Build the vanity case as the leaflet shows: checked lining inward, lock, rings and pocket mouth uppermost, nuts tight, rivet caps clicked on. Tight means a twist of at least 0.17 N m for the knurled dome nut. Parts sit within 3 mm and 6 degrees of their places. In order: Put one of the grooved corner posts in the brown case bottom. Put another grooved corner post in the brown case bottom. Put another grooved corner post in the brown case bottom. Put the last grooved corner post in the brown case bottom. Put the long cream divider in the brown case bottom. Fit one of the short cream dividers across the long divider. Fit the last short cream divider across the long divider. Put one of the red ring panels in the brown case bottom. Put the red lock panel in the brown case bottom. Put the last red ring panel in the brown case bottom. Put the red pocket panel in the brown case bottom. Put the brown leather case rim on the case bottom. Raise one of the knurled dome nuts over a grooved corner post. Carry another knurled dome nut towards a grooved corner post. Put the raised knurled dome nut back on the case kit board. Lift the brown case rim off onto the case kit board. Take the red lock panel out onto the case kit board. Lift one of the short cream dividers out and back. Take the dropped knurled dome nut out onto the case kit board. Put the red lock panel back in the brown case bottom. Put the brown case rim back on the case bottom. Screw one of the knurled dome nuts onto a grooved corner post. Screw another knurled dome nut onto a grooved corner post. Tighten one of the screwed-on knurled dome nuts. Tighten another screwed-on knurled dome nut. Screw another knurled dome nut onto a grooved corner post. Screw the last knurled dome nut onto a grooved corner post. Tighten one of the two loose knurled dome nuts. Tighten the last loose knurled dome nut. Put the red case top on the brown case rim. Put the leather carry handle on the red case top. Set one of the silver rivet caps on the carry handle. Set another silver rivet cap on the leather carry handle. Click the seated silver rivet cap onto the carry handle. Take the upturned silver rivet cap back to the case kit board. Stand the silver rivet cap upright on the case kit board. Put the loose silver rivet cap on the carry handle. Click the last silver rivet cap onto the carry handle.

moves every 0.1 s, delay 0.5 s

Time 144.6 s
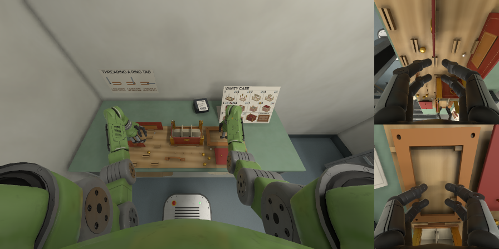C556 R562701365499600499500499400034t519475646i518525647m482525646r482475646e551632289 L415683347527596500501500600018t518517647i518483646m482482646r482517646e431619276 E500556

hold
L501499499
hold
hold
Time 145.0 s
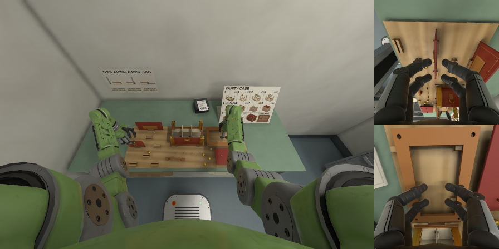C556 R563701365500600499500499400034t518475646i518525647m482525646r482475646e552632289 L403684346526596500501500600018t518517647i518483646m482482646r482517646e426617279 E500556

hold
L501499499
hold
hold
hold
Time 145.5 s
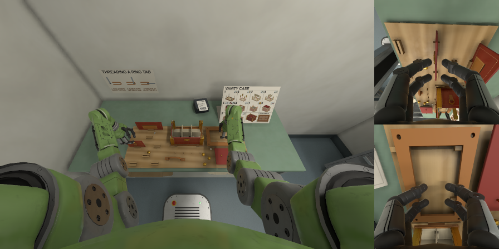C556 R562702365500600499500499400034t518475646i518525647m482525646r482475646e551632289 L402684346526597500500500600018t518517647i518483646m482482646r482517646e425617279 E500556

L501509498
L502519498
L502520498
L501515499
L500508499
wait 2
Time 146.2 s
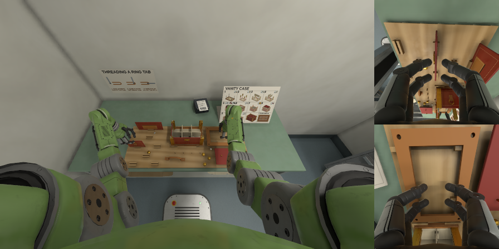C556 R562701365500600499500499400034t518475646i518525647m482525646r482475646e551632289 L402687346526597500500500600018t518517647i518483646m482482646r482517646e425619279 E500556

Lt500497500i500502500m500502500r500498500
Lt500495500i500504500m500505500r500496500
Li500504500r500495500
Lt500495500i500504500m500505500r500495500
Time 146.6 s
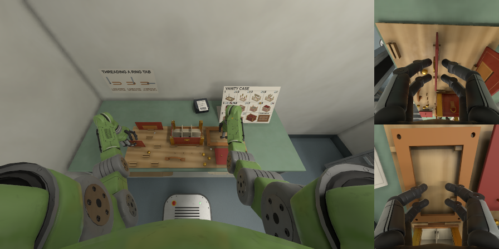C556 R562702365500600499500499400034t518475646i518525647m482525646r482475646e551632289 L403692346526597500500500600018t518517647i518483646m482482646r482517646e425620279 E500556

Lt500495500i500504500m500505500r500495500
Lt500495500i500504500m500505500r500495500
Lt500495500i500504500m500505500r500495500
Lt500495500i500505500m500505500r500495500
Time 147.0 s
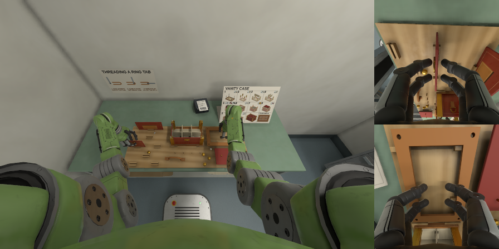C556 R562701365500600499500499400034t518475646i518525647m482525646r482475646e551632289 L403692346526597500500500600013t518514647i518485646m482485646r482515646e425620279 E500556

Lt500499499i500501499m500502499r500499499
Lt500489495i500515493m500516492r500485493
Lt500480488i500529483m500530482r500472483
Lt500473483i500537475m500537474r500463474
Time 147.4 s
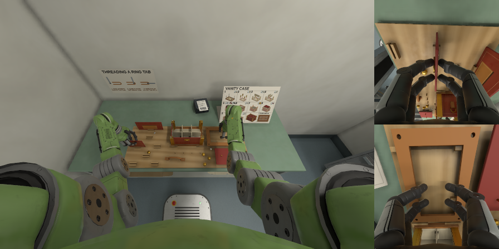C556 R562702365500600499500499400034t518475646i518525647m482525646r482475646e551632289 L403692346526597500500500600003t518508647i518489646m482490647r482510647e425620279 E500556

Lr500465475
Li500535476
hold
Lr500466476
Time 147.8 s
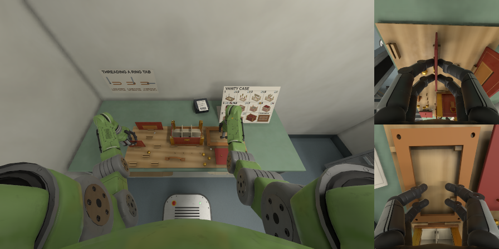C556 R562702365500600499500499400034t518475646i518525647m482525646r482475646e551632289 L403692346526597500500500600000t518506646i518491646m482492646r482507646e425620279 E500556

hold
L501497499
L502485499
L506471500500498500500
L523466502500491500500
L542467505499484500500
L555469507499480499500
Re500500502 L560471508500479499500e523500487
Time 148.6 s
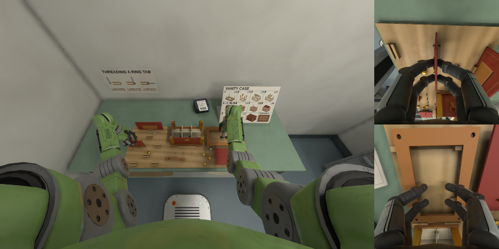C556 R562702365500600499500499400034t518475646i518525647m482525646r482475646e551632289 L403692345526597500500500600000t518506646i518491646m482492646r482507645e426620279 E500556

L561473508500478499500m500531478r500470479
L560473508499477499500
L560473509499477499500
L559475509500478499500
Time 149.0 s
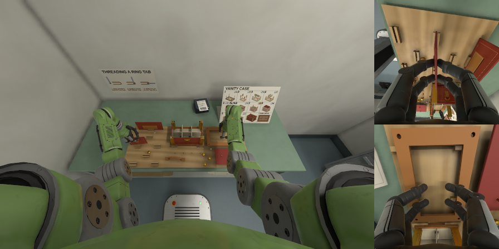C556 R563701365500600499500499400034t518475646i518525647m482525646r482475646e552632289 L412680347525597503488500599000t519506646i518491646m482492646r482507645e431619275 E500556

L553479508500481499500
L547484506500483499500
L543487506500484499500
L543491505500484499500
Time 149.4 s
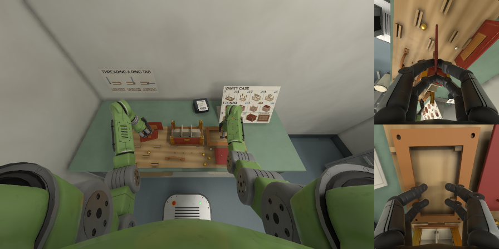C556 R562701365500600499500499400034t518475646i518525647m482525646r482475646e551632290 L440666352522597512453500588000t519506646i518491646m482496644r482504644e442619269 E500556

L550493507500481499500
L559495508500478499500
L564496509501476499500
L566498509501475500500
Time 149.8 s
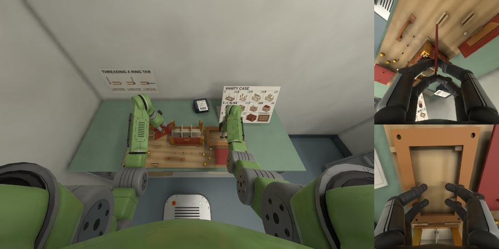C556 R562701365500600499500499400034t519475646i518525647m482525646r482475646e551632289 L462658355517597518430500572000t519506646i518491646m482496644r482505644e448620271 E500556

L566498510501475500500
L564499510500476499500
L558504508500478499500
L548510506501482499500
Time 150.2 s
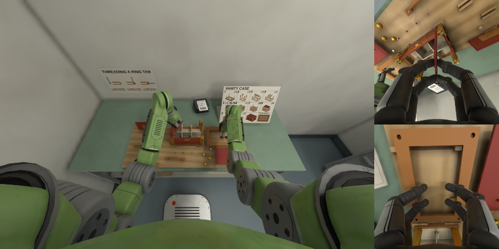C556 R562701365500600499500499400034t519475646i518525647m482525646r482475646e551632289 L485656359512597522412500548000t519506646i518491646m482495644r482505644e457620276 E500556

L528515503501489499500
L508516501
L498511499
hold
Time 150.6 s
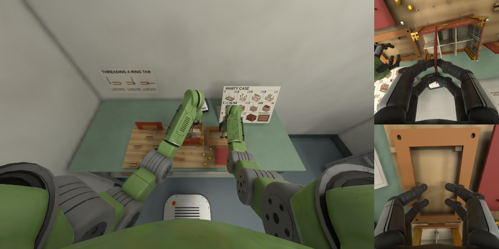C556 R562701365500600499500499400034t518475646i518525647m482525646r482475646e551632289 L512656364503597524401499514000t519506646i518491646m482495645r482505644e472615286 E500556

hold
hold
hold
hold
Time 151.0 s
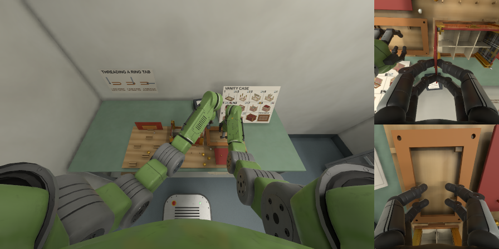C556 R562701365499600499500499400034t518475646i518525647m482525646r482475646e550632289 L522661365499597525400499500000t519506646i518491646m482495645r482505644e477615288 E500556

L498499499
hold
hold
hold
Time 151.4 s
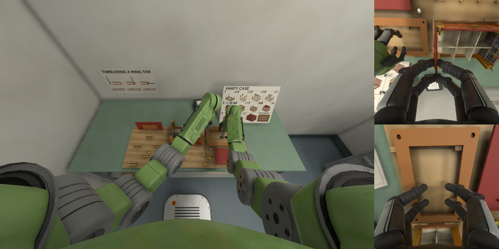C556 R562701365499600499500499400034t519475646i518525647m482525646r482475646e551632289 L522662365500597525400500501000t519506646i518491646m482495645r482505644e477616287 E500556

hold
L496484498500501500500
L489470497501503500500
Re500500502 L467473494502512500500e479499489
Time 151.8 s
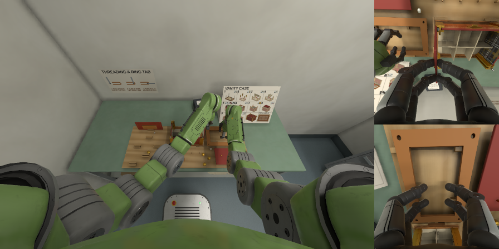C556 R562701365499600499500499400034t519475646i518525647m482525646r482475646e551632289 L522662365500597525400500501000t519506646i518491646m482495645r482505644e477616287 E500556

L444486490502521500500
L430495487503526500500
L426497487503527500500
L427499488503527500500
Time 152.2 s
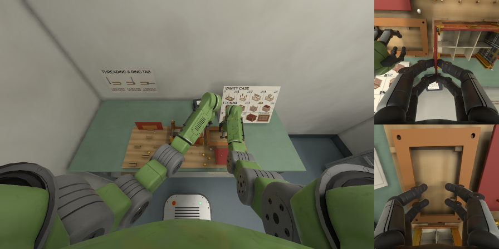C556 R562701365499600499500499400034t518475646i518525647m482525646r482475646e551632289 L521658365501597526400500502000t519506646i518491646m482495645r482505644e476615287 E500556

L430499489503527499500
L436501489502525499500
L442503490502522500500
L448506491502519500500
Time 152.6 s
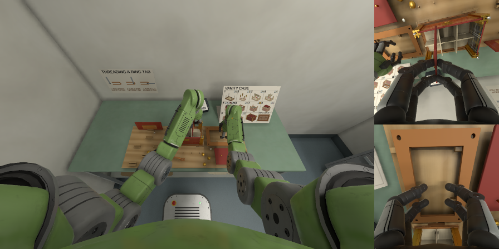C556 R562701365499600499500499400034t518475646i518525647m482525646r482475646e550632289 L502653362508596528404500527000t519506646i518491646m482495645r482505644e463618279 E500556

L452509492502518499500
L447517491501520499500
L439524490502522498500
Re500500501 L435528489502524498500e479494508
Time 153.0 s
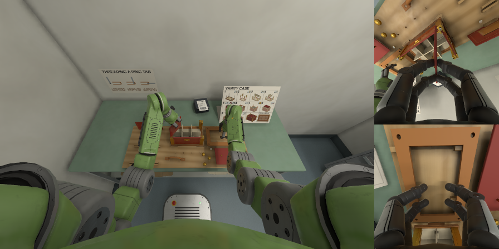C556 R562701365499600499500499400034t518475646i518525647m482525646r482475646e551632290 L470653357522594526423500564000t519506646i518491646m482495645r482505644e447622268 E500556

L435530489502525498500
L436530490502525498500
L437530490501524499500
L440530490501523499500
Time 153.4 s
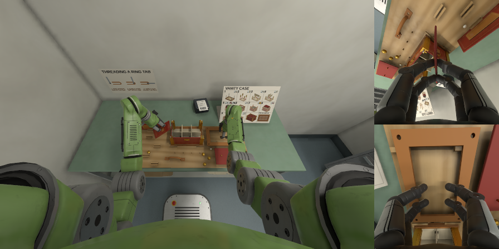C556 R562701365499600499500499400034t518475646i518525647m482525646r482475646e551632290 L452657354529593522442499581000t519506646i518491646m482495645r482505644e442622267 E500556

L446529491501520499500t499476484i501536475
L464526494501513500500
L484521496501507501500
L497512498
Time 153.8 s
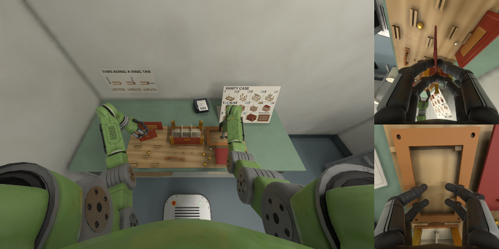C556 R562701365499600499500499400034t519475646i518525647m482525646r482475646e551632289 L421671349541591510478498598000t519506646i518491646m482495645r482505644e429618275 E500556

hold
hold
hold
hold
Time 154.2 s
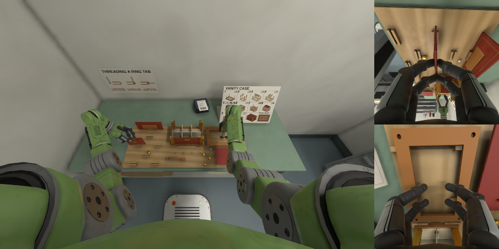C556 R563701365500600499500499400034t518475646i518525647m482525646r482475646e552632289 L403684346545589501503498600000t518506646i518491646m482495645r482505644e419615283 E500556

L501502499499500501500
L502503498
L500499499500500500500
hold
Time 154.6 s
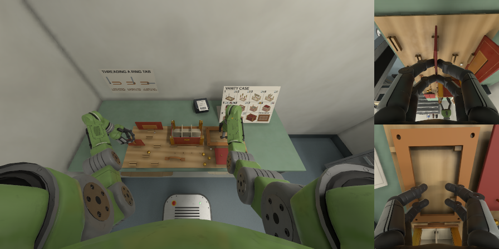C556 R562701365499600499500499400034t518475646i518525647m482525646r482475646e551632290 L402685346544590501504497600000t518506645i518491646m482495645r482505644e418616283 E500556

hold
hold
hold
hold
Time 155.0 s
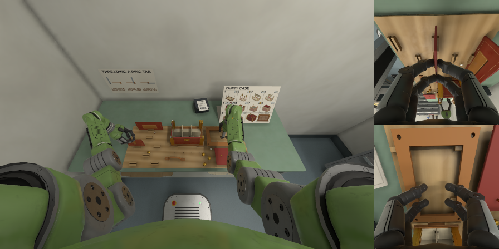C556 R562701365500600499500499400034t518475646i518525647m482525646r482475646e551632290 L402685346543590500504498600000t518506645i518491646m482495645r482505644e418616284 E500556

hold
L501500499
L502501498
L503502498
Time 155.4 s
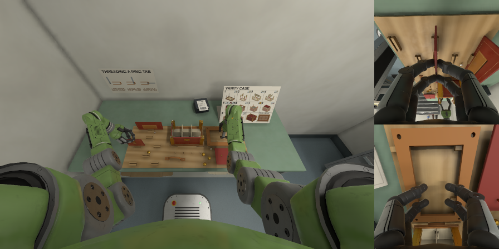C556 R562701365500600499500499400034t518475646i518525647m482525646r482475646e551632289 L402685346544590500504498600000t518506645i518491646m482495645r482505644e418615283 E500556

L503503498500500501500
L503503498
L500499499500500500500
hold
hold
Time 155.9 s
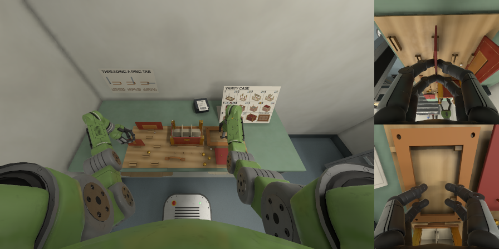C556 R562701365500600499500499400034t518475646i518525647m482525646r482475646e551632289 L402685346544590500504498600000t518506645i518491645m482495645r482505644e419616283 E500556

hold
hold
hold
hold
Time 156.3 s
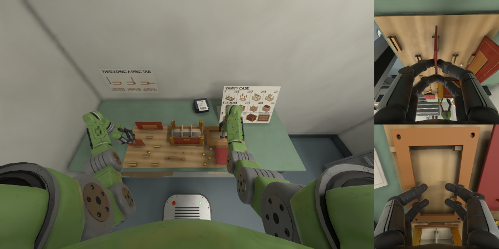C556 R562701365500600499500499400034t519475646i518525647m482525646r482475646e551632290 L402685346543590500504498600000t518506645i518491646m482495645r482505644e419616283 E500556

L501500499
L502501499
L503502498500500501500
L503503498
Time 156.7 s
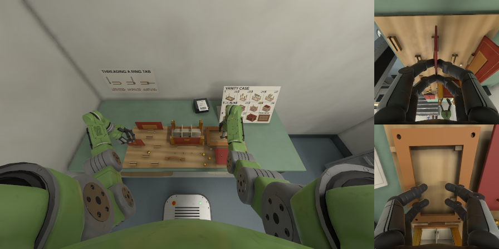C556 R562701365500600499500499400034t518475646i518525647m482525646r482475646e551632289 L402685346543590500504498600000t518506645i518491646m482495645r482505644e419616283 E500556

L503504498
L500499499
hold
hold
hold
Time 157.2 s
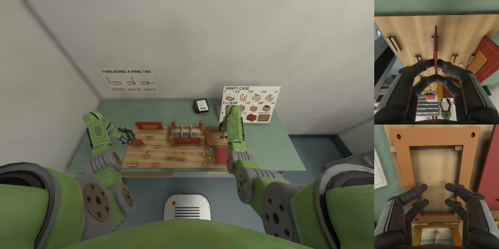C556 R562701365500600499500499400034t519475646i518525647m482525646r482475646e551632289 L403685346543590501504498600000t518506645i518492646m482495645r482505644e419616283 E500556

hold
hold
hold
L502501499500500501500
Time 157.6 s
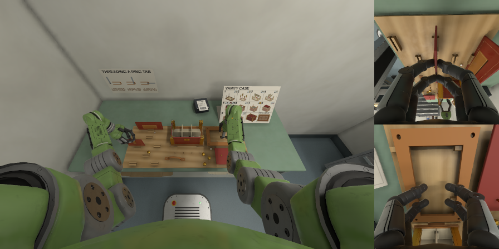C556 R562701365500600499500499400034t518475646i518525647m482525646r482475646e551632289 L402685346543590500504498600000t518506645i518492646m482495645r482505644e419616283 E500556

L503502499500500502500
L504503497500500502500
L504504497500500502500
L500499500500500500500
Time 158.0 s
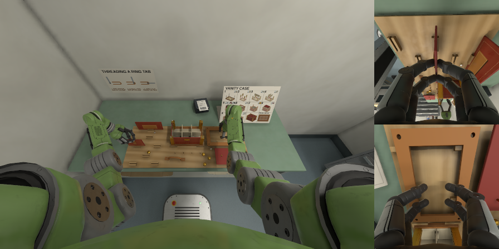C556 R562701365500600499500499400034t519475646i518525647m482525646r482475646e551632289 L402685346543591500504498600000t518506645i518491646m482495645r482505644e419616283 E500556

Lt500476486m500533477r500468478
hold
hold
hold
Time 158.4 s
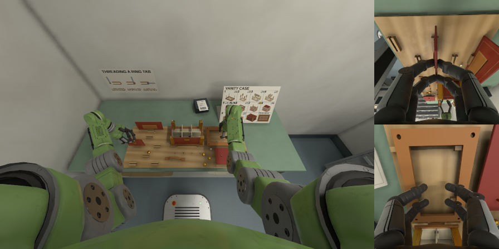C556 R562701365500600499500499400034t518475646i518525647m482525646r482475646e551632290 L403685346540591501504497600000t518506645i518491645m482495645r482505644e420617282 E500556

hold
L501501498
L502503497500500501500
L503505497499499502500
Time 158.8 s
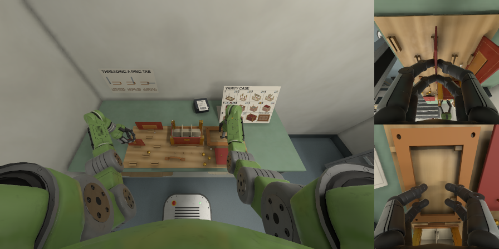C556 R562701365500600499500499400034t518475646i518525647m482525646r482475646e552632289 L403685346541591501504498600000t518506646i518492646m482495645r482505644e420616282 E500556

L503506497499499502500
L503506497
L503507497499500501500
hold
